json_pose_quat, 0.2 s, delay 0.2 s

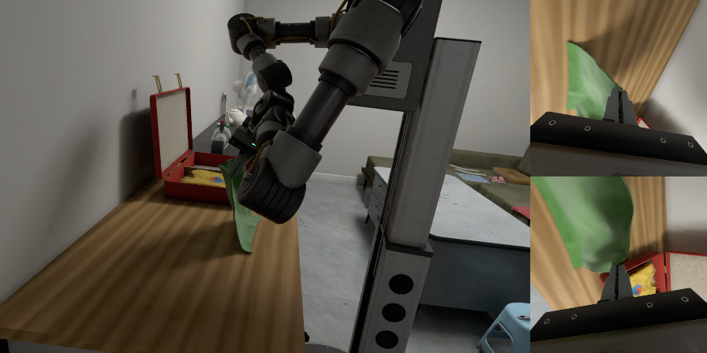R 389 -113 222, 45 9 -89, 88 9 46, 3. L 366 79 222, 45 -1 -89, 88 14 45, 4. Base. Camera 135 973 520, 15 -94 -31, -98 -19 10
{"right": {"position": [0.389, -0.113, 0.222], "rotation": [0.143, 0.648, 0.723, 0.190], "gripper": 0.003}, "left": {"position": [0.366, 0.079, 0.222], "rotation": [0.177, 0.640, 0.733, 0.150], "gripper": 0.004}, "base": [0.000, 0.000, 0.000]}

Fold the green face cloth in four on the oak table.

{"right": {"position": [0.401, -0.097, 0.249], "rotation": [0.161, 0.639, 0.722, 0.211], "gripper": 0.000}, "left": {"position": [0.381, 0.100, 0.249], "rotation": [0.195, 0.643, 0.719, 0.176], "gripper": 0.003}}
